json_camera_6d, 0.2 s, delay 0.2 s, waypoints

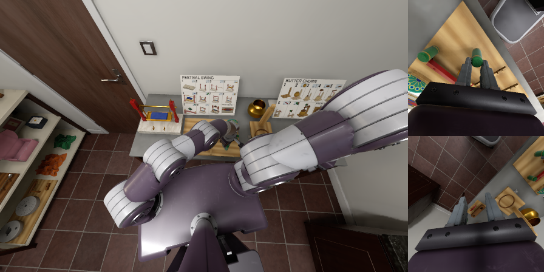R 416 117 586, -1 46 89, -73 -61 31, 40. L 148 60 909, 1 45 89, -80 54 -26, 23. Base. Camera 920, 0 -46 -89
{"right": {"position": [0.416, 0.117, 0.586], "rotation": [-0.679, 0.650, -0.341, -0.734, -0.606, 0.307], "gripper": 0.040}, "left": {"position": [0.148, 0.060, 0.909], "rotation": [0.599, 0.710, -0.371, -0.801, 0.539, -0.261], "gripper": 0.023}, "base": [0.000, 0.000, 0.000]}

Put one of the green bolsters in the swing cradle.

{"right": {"position": [0.416, 0.117, 0.586], "rotation": [-0.679, 0.651, -0.340, -0.734, -0.606, 0.307], "gripper": 0.040}, "left": {"position": [0.149, 0.046, 0.881], "rotation": [0.606, 0.707, -0.365, -0.796, 0.542, -0.270], "gripper": 0.000}, "base": [0.000, 0.000, 0.000]}
